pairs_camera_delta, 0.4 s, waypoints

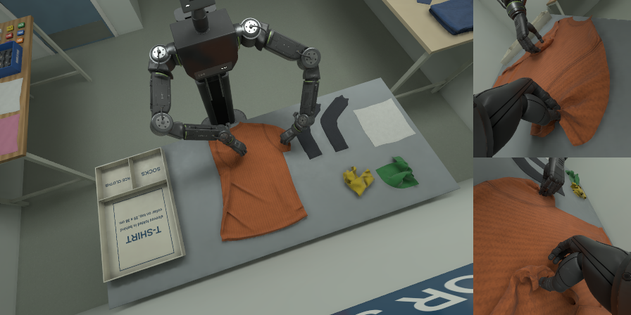R 15 -47 1247, -3 32 95, 94 34 -8, 35, tips 13 15 105, 17 63 105, 3 63 105, -11 63 102, -23 65 91. L 283 -104 1274, 6 35 93, 90 -43 10, 0, tips 12 -31 105, 18 -43 106, 3 -42 105, -11 -39 102, -23 -40 92. Base. Camera 1187, -7 -35 -93

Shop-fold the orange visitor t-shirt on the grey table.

R: position x=+27 y=-4 z=-1 rotation rx=-5.1 ry=+12.8 rz=-4.4 grip=+1 thumb thumb_x=+0 thumb_y=+0 thumb_z=+0 index index_x=+0 index_y=+0 index_z=+0 middle middle_x=+0 middle_y=+0 middle_z=+0 ring ring_x=+0 ring_y=+0 ring_z=+0 little little_x=-1 little_y=+0 little_z=+0 | L: position x=+0 y=+0 z=+2 rotation rx=+0.1 ry=+0.0 rz=-0.1 thumb thumb_x=+8 thumb_y=-43 thumb_z=-30 index index_x=-3 index_y=+26 index_z=-15 middle middle_x=+1 middle_y=+13 middle_z=-7 ring ring_x=+0 ring_y=+0 ring_z=+0 little little_x=+0 little_y=+0 little_z=+0 | base forward=+0 left=+0 turn_left=+0.0
